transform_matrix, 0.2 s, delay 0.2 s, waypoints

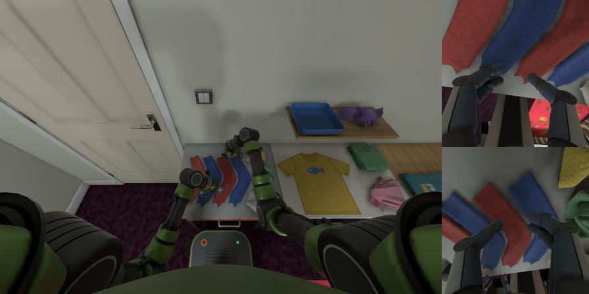R 559 -67 889, -1 -1 -100, -14 -99 1, 40, tips 0 -29 145, 12 28 146, -12 28 146. L 352 50 871, 0 0 -100, 8 -100 0, 40, tips 0 29 146, 12 -28 147, -12 -28 147. Base. Head 0 55. Camera 105 0 1657, 57 0 -82, 0 -100 0
right matrix: 0.990 -0.140 -0.007 0.559 -0.140 -0.990 -0.006 -0.067 -0.006 0.007 -1.000 0.889; gripper: 0.040; thumb: 0.000 -0.029 0.145; index: 0.012 0.028 0.146; middle: -0.012 0.028 0.146
left matrix: 0.996 0.084 0.000 0.352 0.084 -0.996 0.002 0.050 0.000 -0.002 -1.000 0.871; gripper: 0.040; thumb: 0.000 0.029 0.146; index: 0.012 -0.028 0.147; middle: -0.012 -0.028 0.147
base: 0.000 0.000 0.000
head: -0.001 0.959

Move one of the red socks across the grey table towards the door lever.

right matrix: 1.000 -0.008 0.004 0.580 -0.008 -1.000 -0.003 -0.019 0.004 0.003 -1.000 0.836; index: 0.012 0.027 0.146; middle: -0.012 0.027 0.146
left matrix: 1.000 0.014 -0.003 0.345 0.014 -1.000 0.003 0.010 -0.003 -0.003 -1.000 0.835; gripper: 0.039; thumb: 0.000 0.029 0.145; index: 0.012 -0.027 0.146; middle: -0.012 -0.027 0.146
base: 0.000 0.001 0.000
